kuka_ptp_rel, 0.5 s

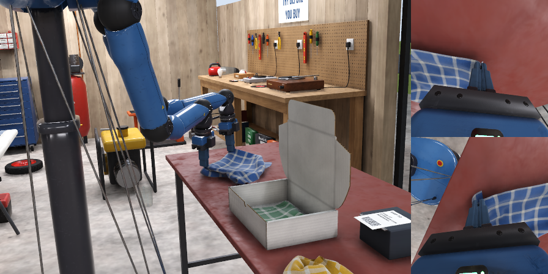R joints -49 16 81 5 -89 95, 386 164 54, 3 16 -99, 71 69 13, 3. L joints 15 19 77 2 -93 -60, 554 332 55, 7 -1 -100, 71 70 4, 3. Torso joints 725. Base. Camera -22 -1409 527, 25 94 -22, 96 -27 -5

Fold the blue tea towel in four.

R: PTP_REL {A1 -2.79, A2 1.33, A3 -7.92, A4 4.00, A5 6.51, A6 1.94}
R: GRIP(0.0)
L: PTP_REL {A1 3.62, A2 -1.28, A3 -3.68, A4 -1.29, A5 2.43, A6 -3.78}
L: GRIP(1.7)
